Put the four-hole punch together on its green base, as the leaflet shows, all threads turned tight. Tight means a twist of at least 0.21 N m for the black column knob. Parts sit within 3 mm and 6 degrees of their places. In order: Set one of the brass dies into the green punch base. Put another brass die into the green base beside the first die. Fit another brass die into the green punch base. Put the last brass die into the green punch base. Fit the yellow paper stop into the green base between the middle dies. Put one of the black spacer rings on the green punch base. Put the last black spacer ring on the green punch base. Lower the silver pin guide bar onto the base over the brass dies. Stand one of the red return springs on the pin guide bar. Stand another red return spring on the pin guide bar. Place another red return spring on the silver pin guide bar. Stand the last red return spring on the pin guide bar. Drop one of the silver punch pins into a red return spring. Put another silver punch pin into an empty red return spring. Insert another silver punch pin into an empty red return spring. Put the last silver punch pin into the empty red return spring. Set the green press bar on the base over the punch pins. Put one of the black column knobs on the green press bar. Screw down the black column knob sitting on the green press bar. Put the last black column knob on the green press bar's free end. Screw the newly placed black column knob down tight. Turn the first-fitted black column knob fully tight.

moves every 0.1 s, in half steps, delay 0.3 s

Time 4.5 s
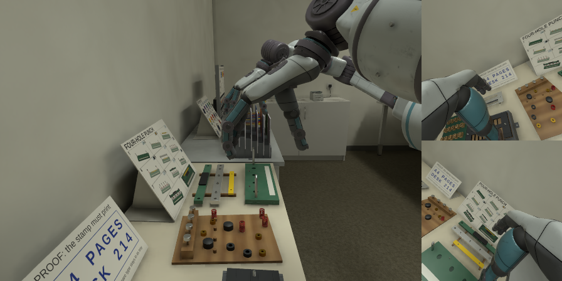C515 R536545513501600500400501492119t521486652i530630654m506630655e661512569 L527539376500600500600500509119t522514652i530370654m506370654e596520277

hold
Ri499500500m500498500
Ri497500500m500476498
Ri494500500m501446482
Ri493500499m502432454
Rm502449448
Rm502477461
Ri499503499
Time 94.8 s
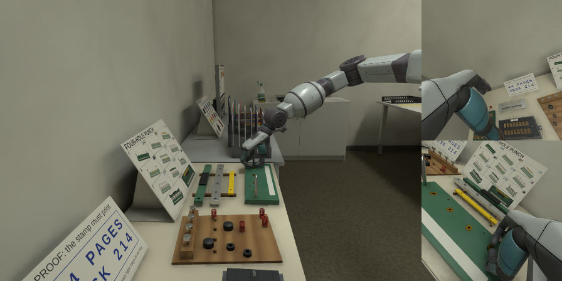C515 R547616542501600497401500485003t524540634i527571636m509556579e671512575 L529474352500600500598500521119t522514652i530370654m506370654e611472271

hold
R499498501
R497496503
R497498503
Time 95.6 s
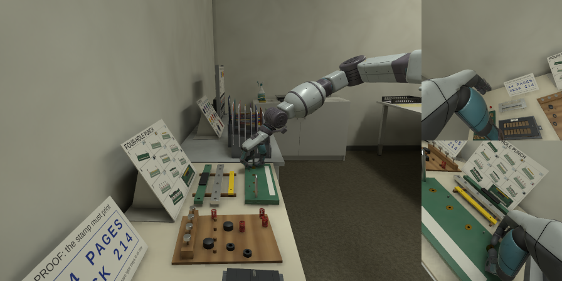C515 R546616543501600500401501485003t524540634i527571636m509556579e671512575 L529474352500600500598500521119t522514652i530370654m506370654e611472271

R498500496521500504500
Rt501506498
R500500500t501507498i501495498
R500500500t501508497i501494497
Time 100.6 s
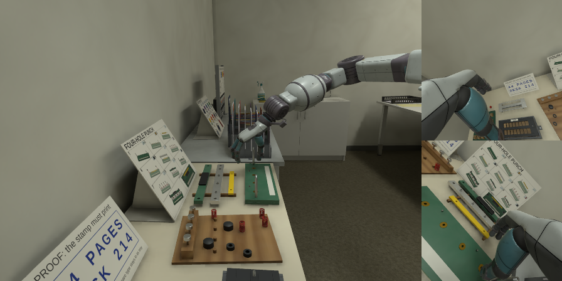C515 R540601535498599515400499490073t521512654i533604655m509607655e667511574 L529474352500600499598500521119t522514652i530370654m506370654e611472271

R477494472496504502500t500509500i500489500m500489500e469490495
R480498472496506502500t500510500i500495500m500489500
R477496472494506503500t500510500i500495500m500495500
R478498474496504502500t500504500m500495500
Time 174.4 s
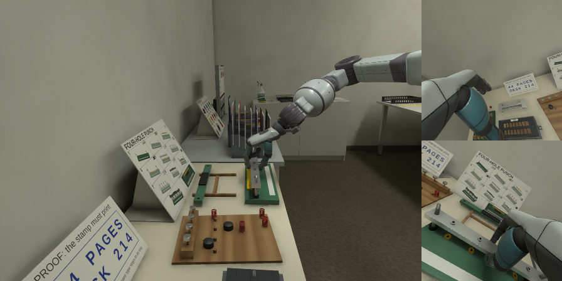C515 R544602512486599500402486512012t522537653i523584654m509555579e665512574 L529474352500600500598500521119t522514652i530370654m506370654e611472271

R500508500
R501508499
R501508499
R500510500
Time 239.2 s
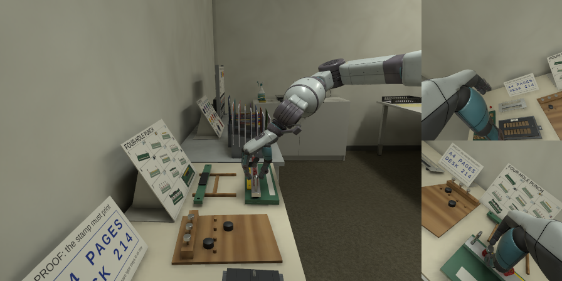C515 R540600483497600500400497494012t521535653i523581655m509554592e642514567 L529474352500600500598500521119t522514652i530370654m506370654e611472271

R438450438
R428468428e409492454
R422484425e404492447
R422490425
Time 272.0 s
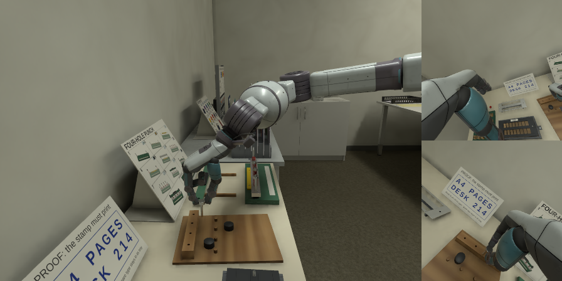C515 R493590425496600500400496494005t521539653i524573655m509556580e587523522 L529474352500600500598500521119t522514652i530370654m506370654e611473272

R545490604e575486578
R545490604e578486572
R546492602e581484569
R546490602t501512497i502488496e585484565
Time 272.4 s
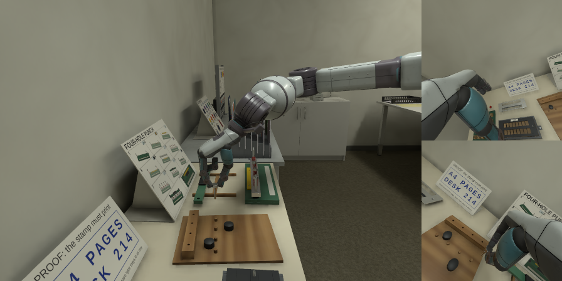C515 R502588446496600500400496494004t522540653i524573655m509556579e601520540 L529474351500600500598500521119t522514652i530370654m506370654e611473271

R546492602t501513496i502487495e589488560
R543490602t501509497i501491497e589484555
R546494602t501507498i501492498
R546496602t501505499i501495499
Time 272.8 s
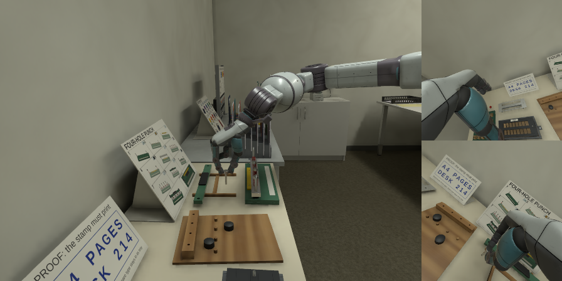C515 R512586468496600500400496493004t522540653i524573655m509556579e619517555 L529475352500600500598500521119t522514652i530370654m506370654e611473272

R544492601t501506499i501494499
R546494602t501505499i501494498m500500501
R546494602
R544494601
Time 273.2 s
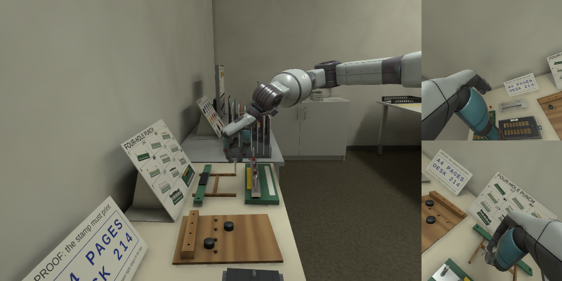C515 R521584487496600500400496494005t521539653i524573655m509556579e638514566 L529475352500600500598500521119t522514652i530370654m506370654e611473272

R544496601
R545498604
R545498604
R544502601t501507498
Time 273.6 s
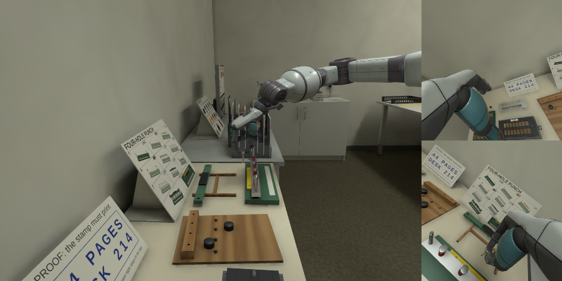C515 R532583511496600500400496494005t522539653i524573655m509556579e658512572 L529474352500600500598500521119t522514652i530370654m506370654e611473272

R541506593t501508498i501492498e568492507
R530516567t501510497i501491497m500500499e545496505
R516522538t502511497i502489497e523502502
R505516515t502512497i502488496
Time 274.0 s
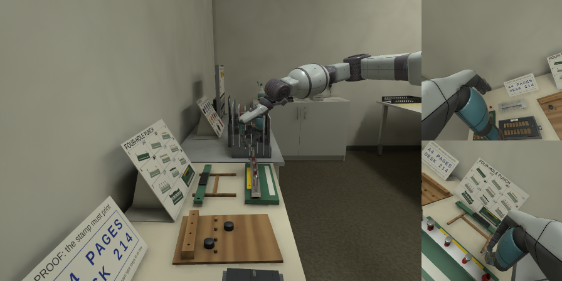C515 R542582532496600499400496494005t522539653i524573655m509556579e675508575 L529474352500600500598500521119t522514652i530370654m506370654e611473272

R502510504t501507498i501492498
Rt501505499i501494498
hold
Rm500500501
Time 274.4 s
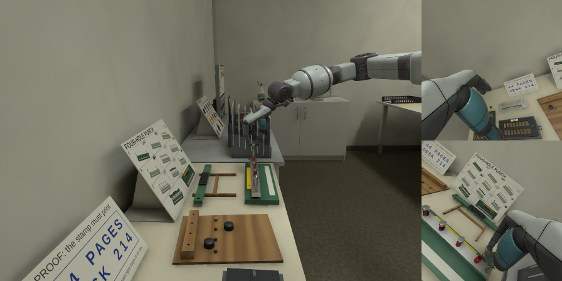C515 R547586542497600499400496494004t522540653i524573655m509556579e682508576 L529474352500600500598500521119t522514652i530370654m506370654e611473272

R501502501
R501506501
R503508500
R503508500
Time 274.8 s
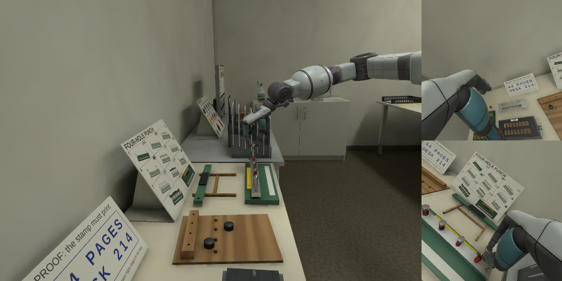C515 R546586542497600499400497494005t522539653i524573655m509556579e682508576 L529474352500600500598500521119t522514652i530370654m506370654e611473272

R501510501
R501512501
R500512500
R500512500
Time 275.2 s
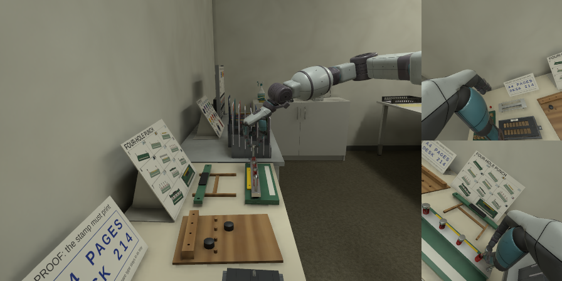C515 R547587542497600499400497494005t522539653i524573655m509556579e682508576 L529474352500600500598500521119t522514652i530370654m506370654e611473272

R500512500
R500512500
R500512500
R500512500501500501500
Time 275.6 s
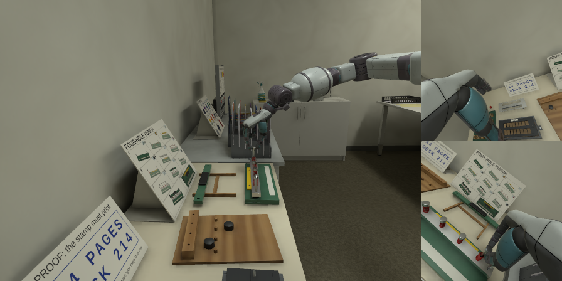C515 R547589543497600499400497494005t522539653i524573655m509556579e681508576 L529474352500600500598500521119t522514652i530370654m506370654e611473272

R500512500
R500510497
R500508500
R500508500
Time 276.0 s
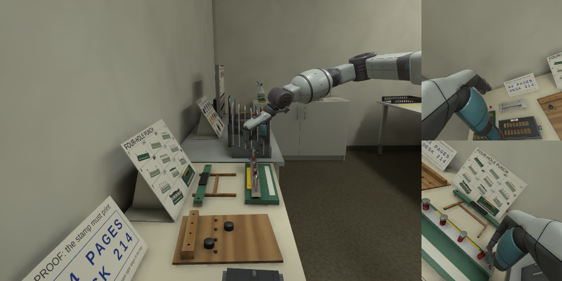C515 R547592543497600499400497494005t522539653i524573655m509556579e681508575 L529474352500600500598500521119t522514652i530370654m506370654e611473272

R500508500
R500506500
R500506500
R500510500
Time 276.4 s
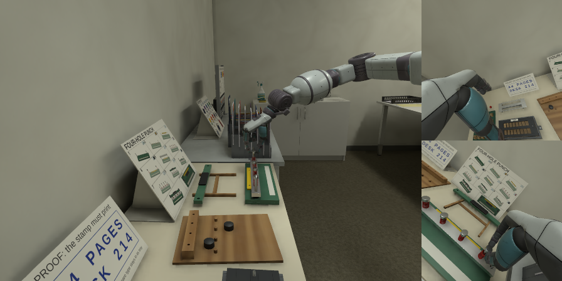C515 R547594543496600500400496494005t522539653i524573655m509556579e680508575 L529474352500600500598500521119t522514652i530370654m506370654e611473272

R500512500
R500512500
R500512500
R500510500
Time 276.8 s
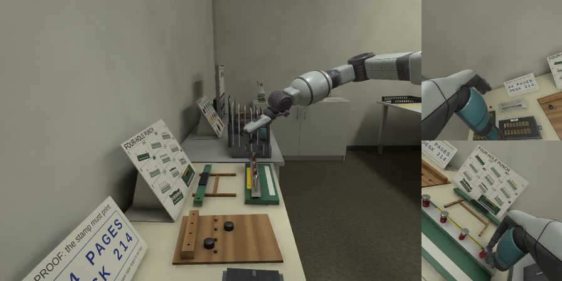C515 R547596543496600500400496494005t522539653i524573655m509556579e680508575 L529474352500600500598500521119t522514652i530370654m506370654e611473272

R500508500i500495499
R500506500
hold
hold
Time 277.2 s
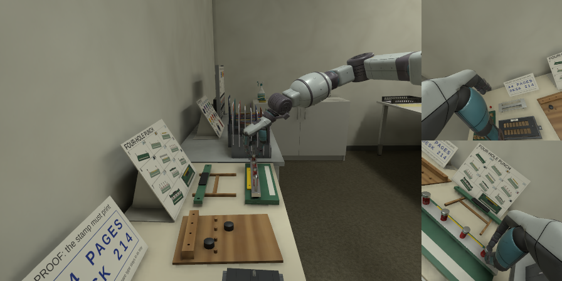C515 R547599543496600500400496494005t522539653i524573655m509556579e679509575 L529474352500600500598500521119t522514652i530370654m506370654e611473272

hold
Rt500503499i500497499
Rt500499500i500499500
Ri500501500
Rt500499500
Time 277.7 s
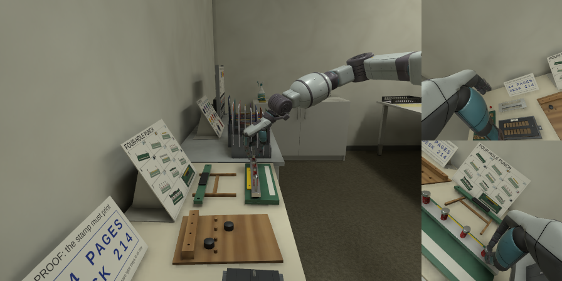C515 R547599543496600500400496494006t522539653i524574655m509556579e679509575 L529474352500600500598500521119t522514652i530370654m506370654e611473272

Rt500499500i500501500
Rt500499500i500502500
Rt500497500i499504500
Ri499503500
Rt500499500i499504499m500500502
Rm500497506
Rt500502500m500499505
Ri500500501m500499509
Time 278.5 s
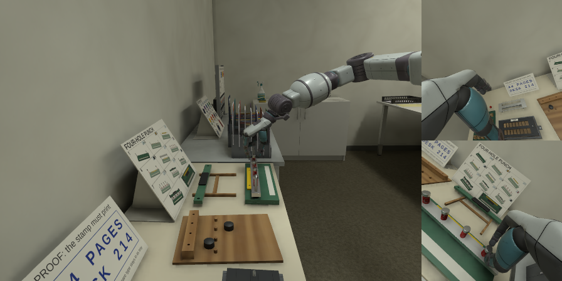C515 R547599543496600500400496494011t522535653i523578655m509556580e679509575 L529474352500600500598500521119t522514652i530370654m506370654e611473272

Ri500499500
Ri500499500m500500506
hold
R500496500m500500502
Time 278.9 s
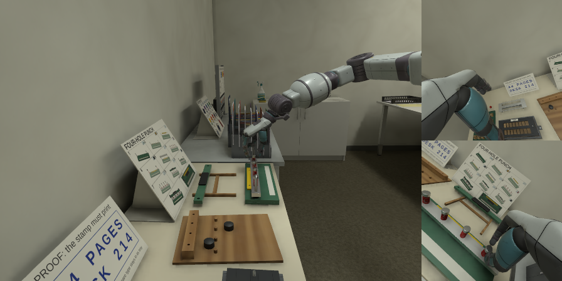C515 R547599543496600500400496494010t522537653i523580655m509554588e679509575 L529474352500600500598500521119t522514652i530370654m506370654e611473272

R500486500
R500482500
hold
hold
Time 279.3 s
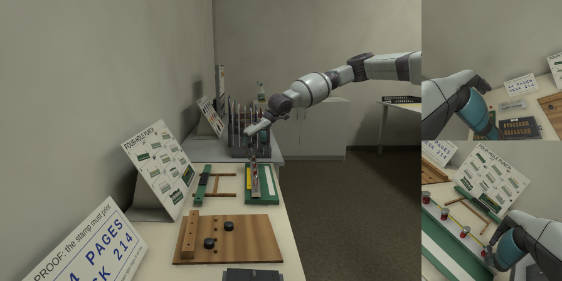C515 R547599543496600500400496494009t522537653i523579655m509554592e679509575 L529474352500600500598500521119t522514652i530370654m506370654e611473272

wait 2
Rt499495502i500508502m499500506
Rt499480503i502523503m498505525
Rt500465502i506536502m497529551
Rt501460498i506536498m498566554
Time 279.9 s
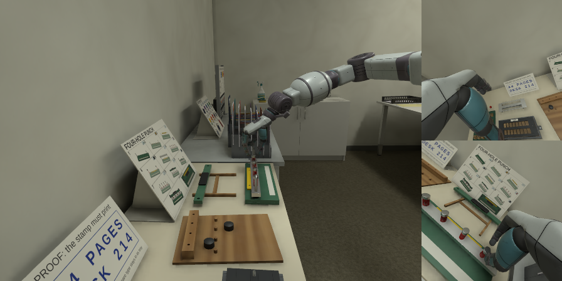C515 R547597543496600500400496494009t522537653i523579655m509554592e679508575 L529474352500600500598500521119t522514652i530370654m506370654e611473272

Rt501470497i507529496m502564537
Rt500480496i506516496m503547512
Rm503522501
Rt500496499
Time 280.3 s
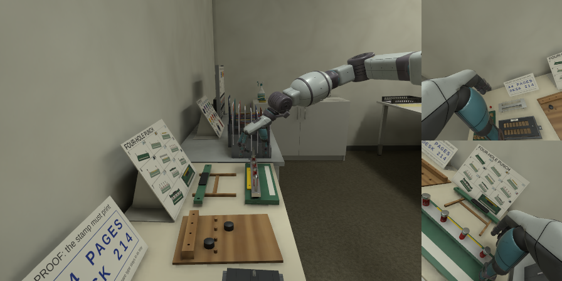C515 R547597543496600500400496494086t521500655i529618657m506595651e679508575 L529474352500600500598500521119t522514652i530370654m506370654e611473272

R500496500t500501500i501496501m500498499
R497482497t500506501i500492501m500491499
R491466495t500509502i500489501m500489500
R473466485500502500500t500512501i500489500m500490500
